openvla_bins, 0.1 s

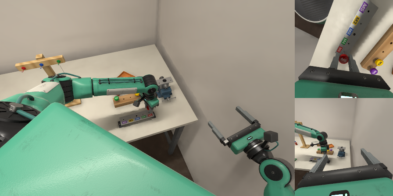R 288 72 580, -37 -65 66, 89 -46 5, 110. L 9 58 898, 0 59 81, -60 -65 47, 29. Camera 853, 0 -59 -81

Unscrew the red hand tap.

128 128 128 128 128 128 255 128 128 128 128 104 95 52
